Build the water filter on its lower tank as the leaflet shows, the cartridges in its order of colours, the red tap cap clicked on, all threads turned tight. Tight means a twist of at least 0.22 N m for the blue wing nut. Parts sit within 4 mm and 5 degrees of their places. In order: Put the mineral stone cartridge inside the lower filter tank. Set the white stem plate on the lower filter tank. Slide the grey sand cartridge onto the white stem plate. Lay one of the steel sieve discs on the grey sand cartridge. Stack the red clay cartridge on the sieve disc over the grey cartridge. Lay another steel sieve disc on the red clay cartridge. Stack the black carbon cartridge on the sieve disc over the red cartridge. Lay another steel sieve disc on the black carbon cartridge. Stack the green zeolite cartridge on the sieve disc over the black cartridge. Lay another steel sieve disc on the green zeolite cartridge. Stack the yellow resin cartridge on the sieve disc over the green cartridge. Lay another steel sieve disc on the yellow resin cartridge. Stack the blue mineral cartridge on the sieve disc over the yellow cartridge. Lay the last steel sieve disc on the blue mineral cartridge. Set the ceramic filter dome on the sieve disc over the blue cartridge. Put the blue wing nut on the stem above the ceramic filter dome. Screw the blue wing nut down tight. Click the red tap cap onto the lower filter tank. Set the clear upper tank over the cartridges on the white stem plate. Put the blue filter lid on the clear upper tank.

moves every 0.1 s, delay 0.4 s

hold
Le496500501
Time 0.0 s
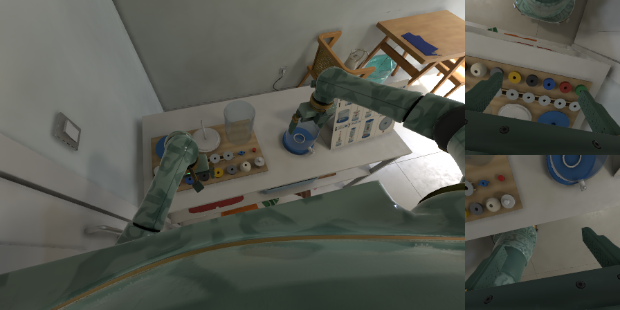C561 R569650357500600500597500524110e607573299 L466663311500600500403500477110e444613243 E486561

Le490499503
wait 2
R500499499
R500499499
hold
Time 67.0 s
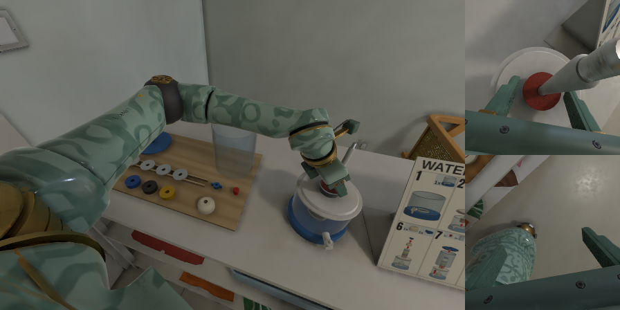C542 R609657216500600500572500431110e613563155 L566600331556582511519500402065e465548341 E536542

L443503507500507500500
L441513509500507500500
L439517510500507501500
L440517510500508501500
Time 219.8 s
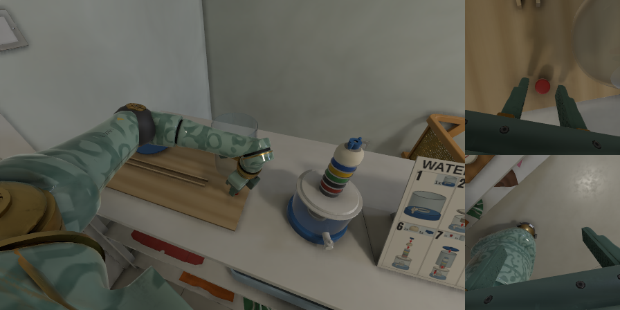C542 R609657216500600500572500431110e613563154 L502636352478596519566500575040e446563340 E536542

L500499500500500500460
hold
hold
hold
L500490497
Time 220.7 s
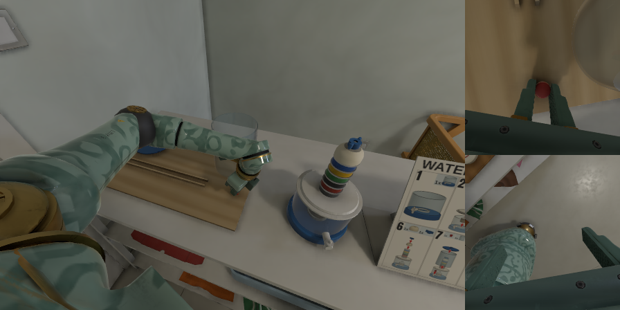C542 R609657216500600500572500431110e613563154 L502637352478596519566500575020e445563340 E536542

L530478447500528501500e534481502
L533482448500528500500e542481499
L539485449500529500500e548486495
L544489452499529500500
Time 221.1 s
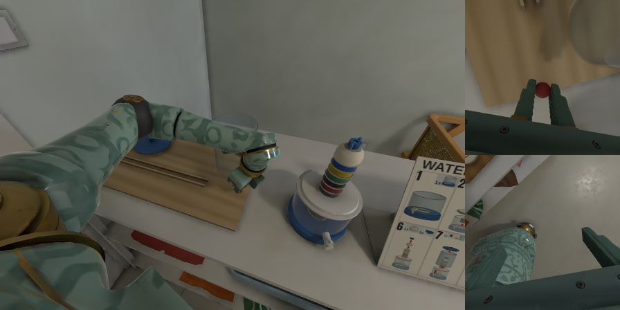C542 R609657216500600500572500431110e613563154 L508624341482596523579499562020e450556341 E536542

L550492457499528500500
L555495461499529500500
L557498466500528499500
L555500470500525499500
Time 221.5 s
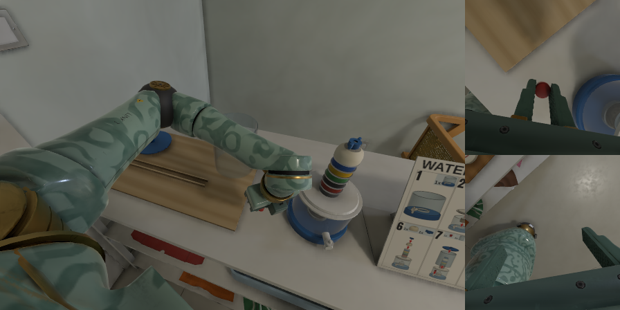C542 R609657216500600500572500431110e613563155 L523617319493595529597500524020e470550340 E536542

L549500474500522499500
L534500483500515499500
L516500492499507499500
L503500499499502499500
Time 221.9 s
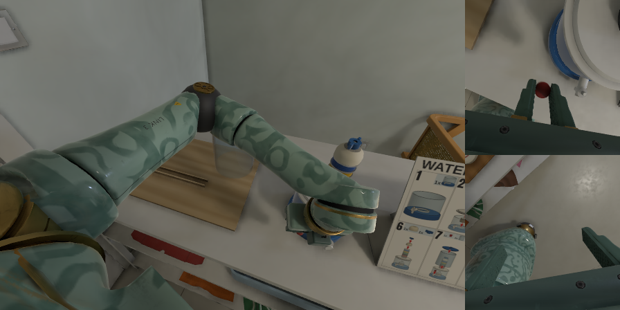C542 R609657216500600500572500431110e613563155 L544615305503595530599501486020e487549333 E536542

hold
hold
L504505509
L508511518
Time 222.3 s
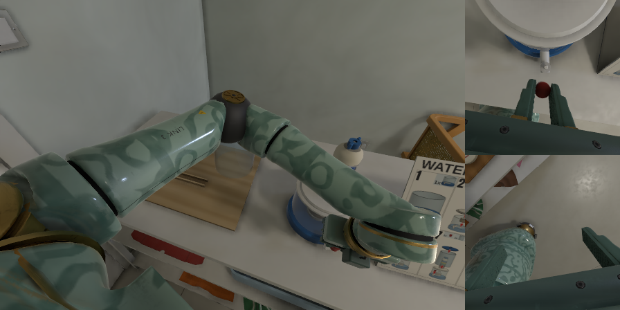C542 R609657216500600500572500431110e613563155 L559616297510596527593500464020e498549326 E536542

L507514517
L504514511501500499500
L502513506
L500512502
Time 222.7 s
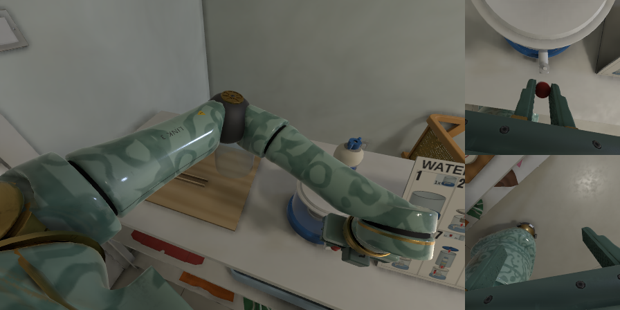C542 R609657216500600500572500431110e613563155 L560617299511596527593500464020e497550326 E536542

L500510500
L500508499
L500507500
hold
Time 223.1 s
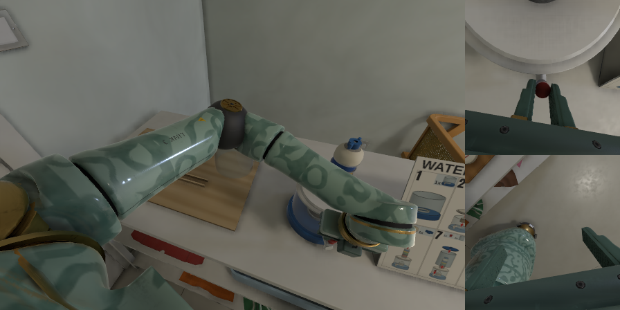C542 R609657216500600500572500431110e613563155 L562623304511595528593500464020e497555326 E536542

hold
L499510500
L499512500
hold
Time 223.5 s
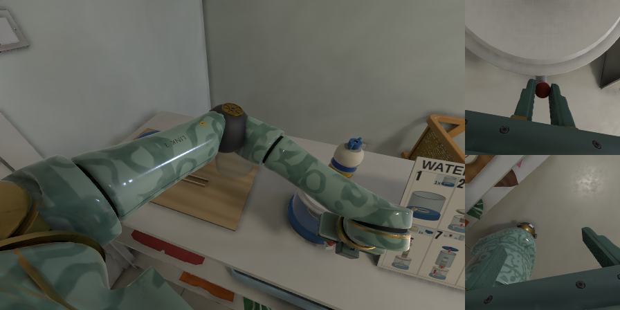C542 R609657216500600500572500431110e613564155 L562625304512595529593499464020e497555326 E536542

hold
hold
L499505500
L499499500
L499498500
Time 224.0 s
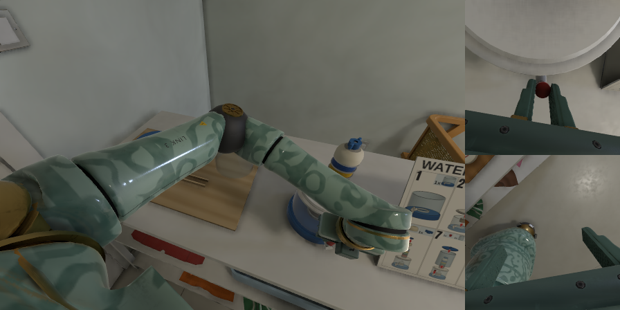C542 R609657216500600500572500431110e614564155 L562625305512595529593499464020e497556326 E536542

hold
L500497500
hold
hold
L499500500
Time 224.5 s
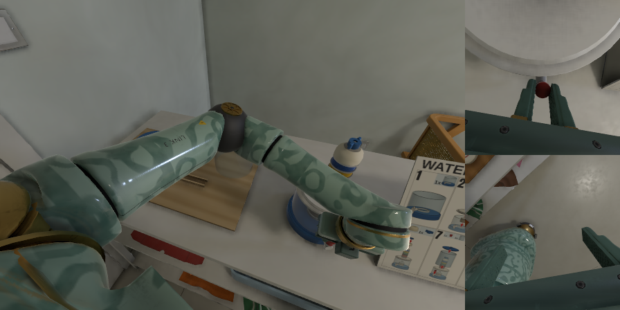C542 R609657216500600500572500431110e613563154 L562625304511595528593499464020e496555326 E536542

hold
hold
hold
L499499500500500500516
hold
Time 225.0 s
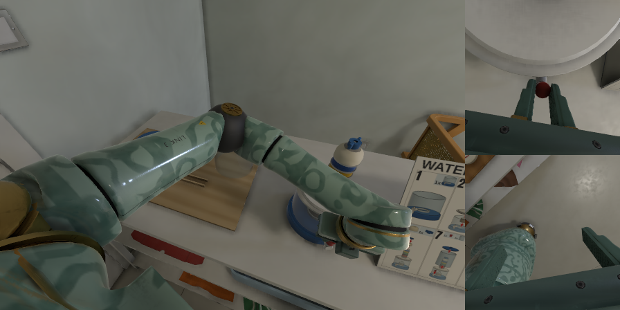C542 R609657216500600500572500431110e613563154 L562625304512595528593499464020e497555326 E536542

hold
hold
L499494497
L498479493500500501500
L495465494
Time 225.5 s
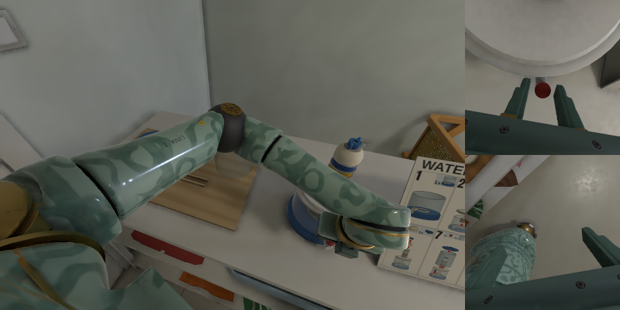C542 R609657216500600500572500431110e613563154 L562625304512595528593499464036e496555326 E536542

L489457504501502500500
L483456516501503499500
L479457528501504499500
L477460536502505500500
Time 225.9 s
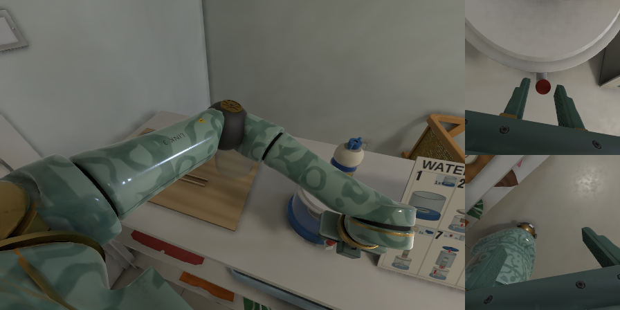C542 R609657216500600500572500431110e613563154 L561619302511595528593500464036e497550327 E536542

L475465541502505500500
L472472544501505500500
L470480547501505500500
L469487549502505499500
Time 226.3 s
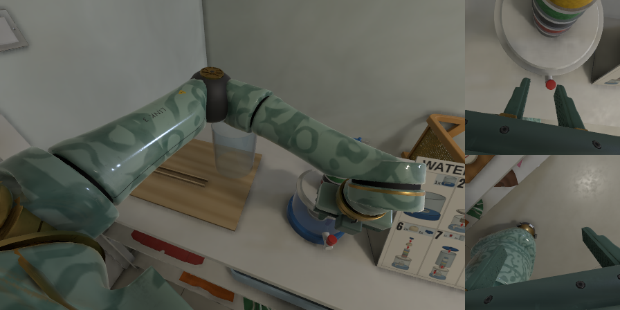C542 R609657216500600500572500431110e613563154 L555602309514595529592499460036e488540332 E536542

L469495550502505499500
L469499551502505500500
L468501550502504500500
L468501551502504499500
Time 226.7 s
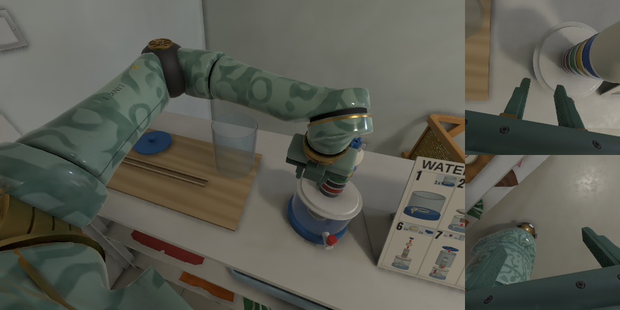C542 R609657216500600500572500431110e613563154 L543590328517594529588499453036e468532339 E536542

L469502549502505499500
L470501547502504500500
L475501539502503500500
L483501527501503499500
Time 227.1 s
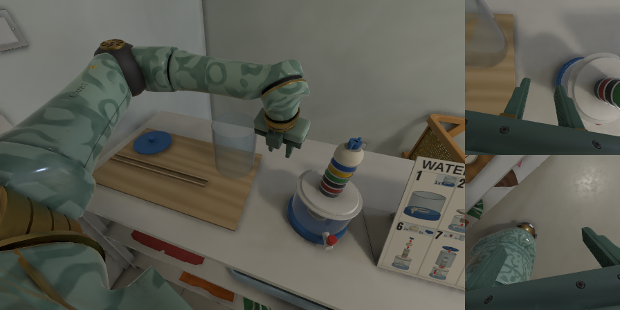C542 R609657216500600500572500431110e613563154 L528589353521593530584499445036e443535341 E536542

L491500513
L497499504501500500500
L500499500
hold
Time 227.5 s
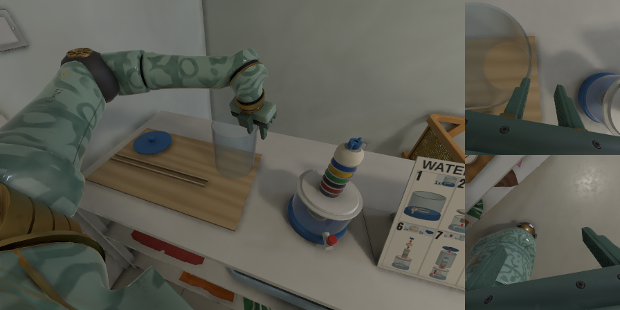C542 R609657216500600500572500431110e613563154 L517589370523592531581500441036e434537340 E536542

L501503500
L502512503
L504520505
L505522506500500501500
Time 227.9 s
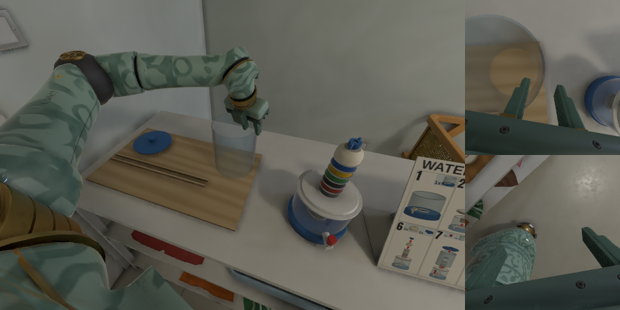C542 R609657216500600500572500431110e613563155 L515589373524592531580500440036e432537340 E536542

L505519506
L504516505
L503512504
L501507501
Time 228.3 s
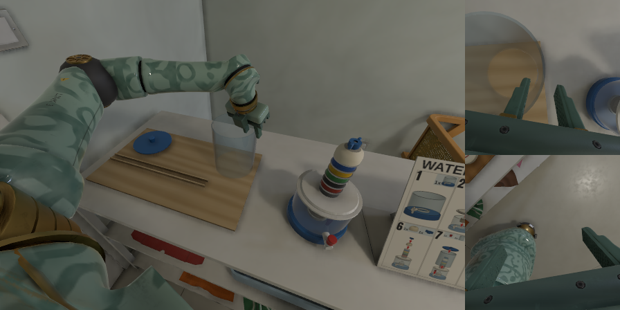C542 R609657216500600500572500431110e613563154 L516594375524592531580500440036e433540340 E536542

hold
hold
hold
L500499500500500500464
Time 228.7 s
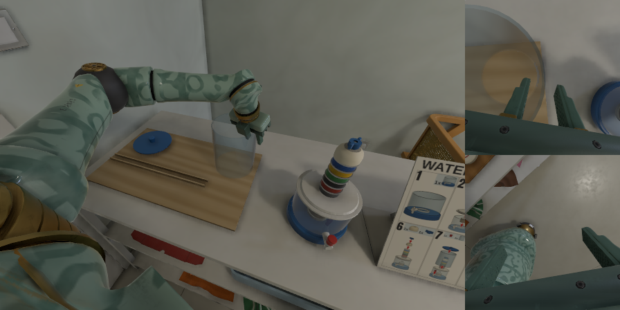C542 R609657216500600500572500431110e613563154 L518602377523592531580501440036e436543341 E536542

hold
hold
hold
L500493499
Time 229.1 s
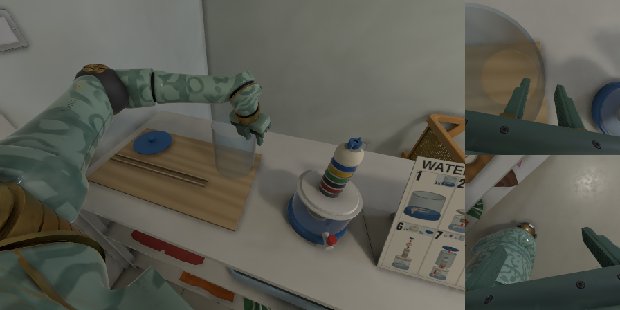C542 R609657216500600500572500431110e613563154 L518602377523592531580501440022e436543341 E536542

L501476498
L504458494500502500500
L508447484501506500500
L513444475501510500500
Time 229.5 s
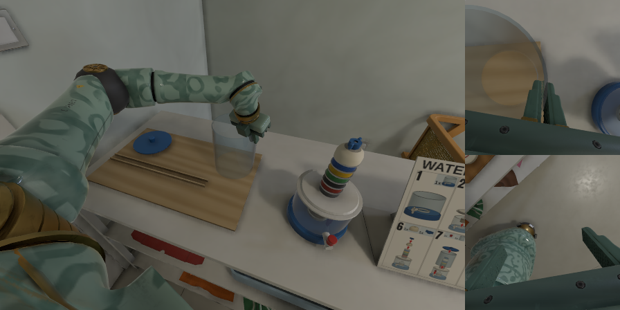C542 R609657216500600500572500431110e613563154 L518602377523592531580500440006e436543341 E536542

L516443471501512501500e508470497
Re500500500 L518444469501513501500e511469496
L518444468501513500500e514470495
L518444468501512500500
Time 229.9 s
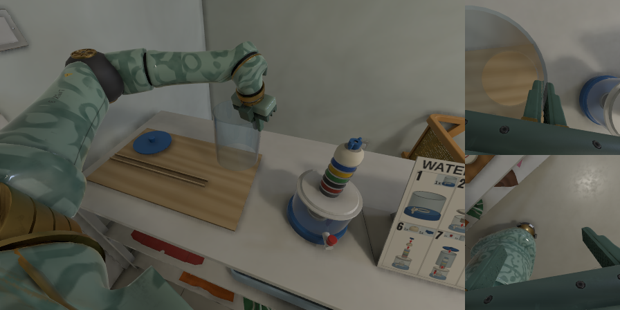C542 R609657216500600500572500431110e613563154 L520585372525592529576499435006e436537341 E536542

L518444469501512500500
L518444469501513500500
L518444468501513500500
L520446467502512500500
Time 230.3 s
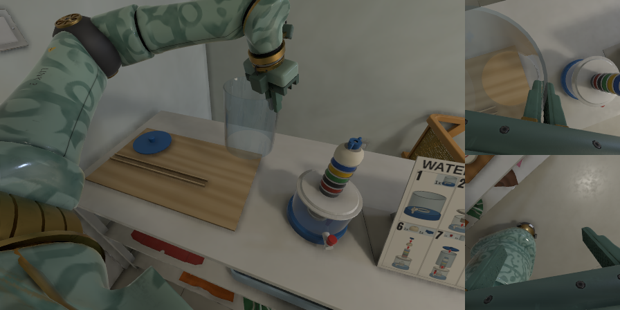C542 R609657216500600500572500431110e613563154 L528561359530592524563499422006e440524339 E536542

L525452463502513500500
L531461460501513500500
L537473457501513500500
L542483455501513500500
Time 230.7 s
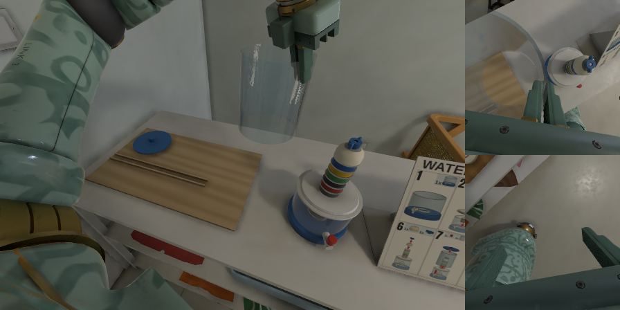C542 R609656216500600500572500431110e613563154 L537534344534592517545499411006e451508333 E536542

L545492455501513500500
L543503458501511500500
L533519468502508499500
L520532480501505499500
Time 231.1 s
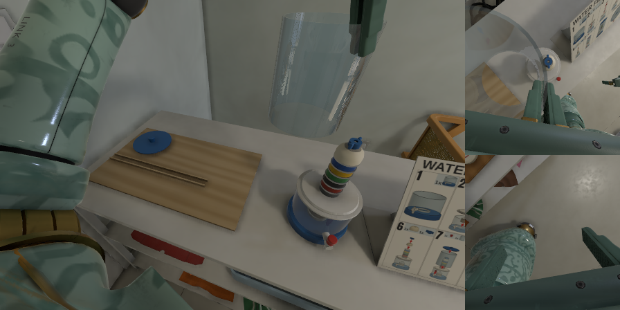C542 R609656216500600500572500431110e613563154 L553522325537592509526499404006e467500326 E536542

L508545492501503500500
L501552499
L498555501
L498552500
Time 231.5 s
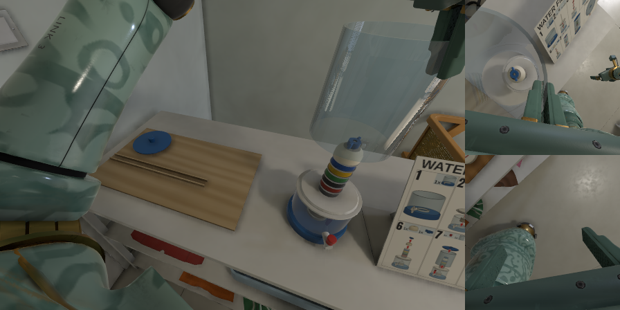C542 R609656216500600500572500431110e613563155 L568529311539592504513499401006e480503323 E536542

L498546500
L499534500
L499517499500500500500
hold
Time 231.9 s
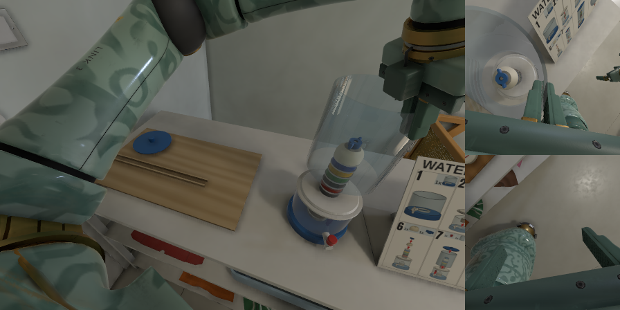C542 R609656216500600500572500431110e613563154 L568550311539592504512500401006e480512328 E536542

hold
L499497500502500500500
L500501500
L500510500503500500500
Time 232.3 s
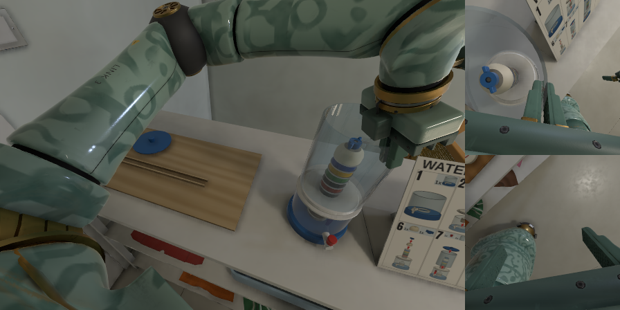C542 R609656216500600500572500431110e613563154 L568562311539592504512499401006e480521332 E536542

L500516500
L500513500
L500509500
L499507500
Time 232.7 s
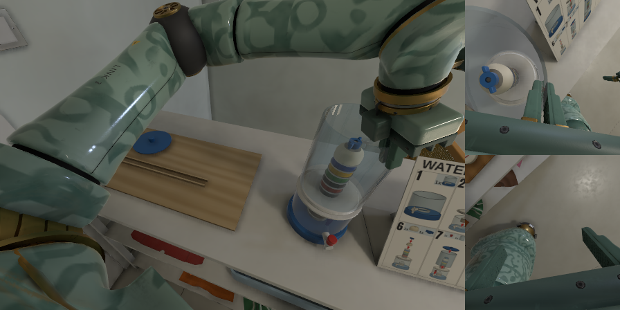C542 R609656216500600500572500431110e613563154 L569563311539592505513500401006e480521332 E536542

L499505500
L499502500
hold
hold
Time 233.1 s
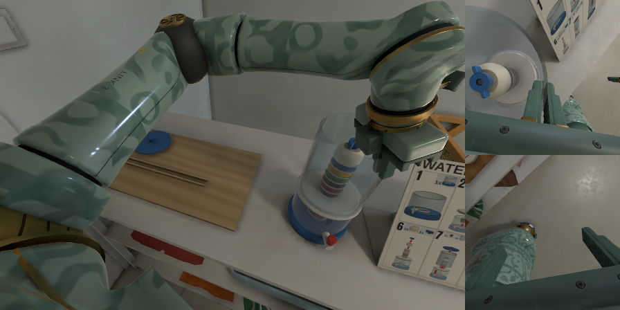C542 R609656216500600500572500431110e613563154 L569569311539592505513501401006e481524333 E536542

L500499500
hold
hold
hold
L499498500
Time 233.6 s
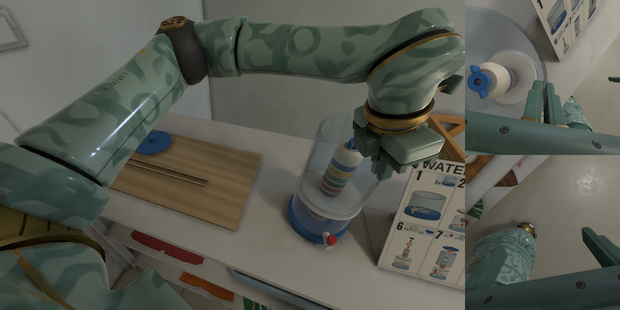C542 R609656216500600500572500431110e613563154 L569570311539592506513501401006e481525333 E536542

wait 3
L500499499500500500540
hold
hold
L499500500
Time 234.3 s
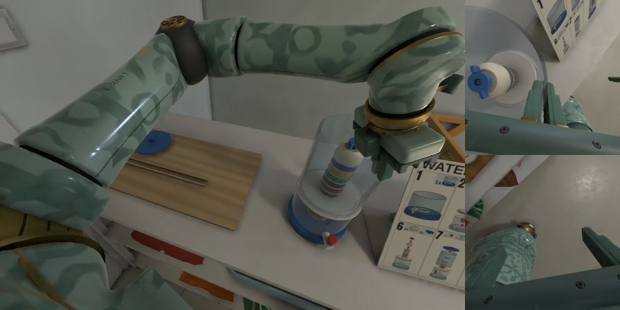C542 R609656216500600500572500431110e613563154 L569570311539592505513501401006e481524333 E536542

L499499500
L494487500501500500500
L488473500
L479465504501497500500
L470466511501494500500
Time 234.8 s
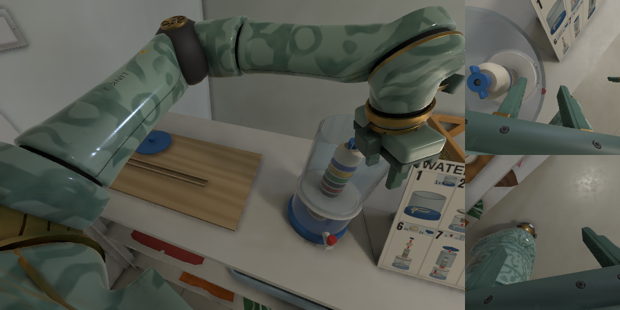C542 R609656216500600500572500431110e613563154 L569570311539592505513500401046e481524333 E536542

L459477524501490499500
L449488534501486499500
L445495539501484499500
L445497539502484499500
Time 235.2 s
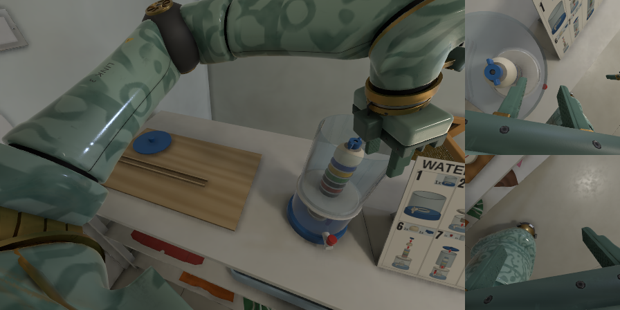C542 R609656216500600500572500431110e613563154 L564560312539592507514502401046e476519333 E536542

L445501539502483499500
L445505538502483500500
L445510539502483500500
L445514539502483499500
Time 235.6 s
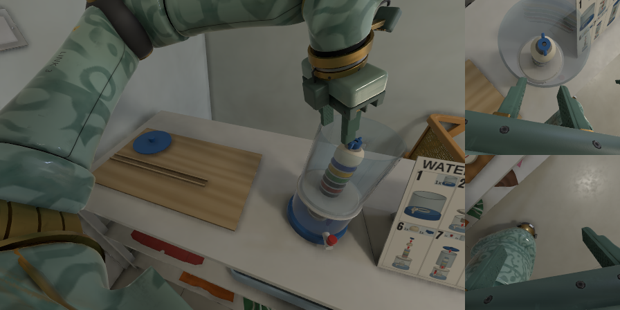C542 R609656216500600500572500431110e613563154 L541553327538591517535503406046e449517337 E536542

L446519537502483499500
L448524536502483499500
L449529536502483499500
L449532535502484499500
